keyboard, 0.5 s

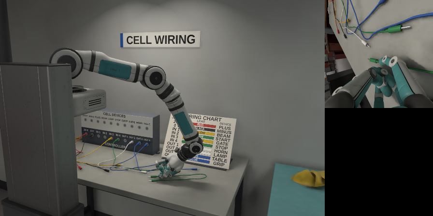R -3 619 1300, -68 71 21, 38 57 -73, 20, tips 0 29 98, 13 -5 147, -7 -11 122, -8 11 147, -26 -8 109. Base. Camera 643, 0 20 98, 100 -1 0

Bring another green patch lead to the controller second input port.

> a4 f11 w3 z5 index 5 4 1 ring 1 7 1
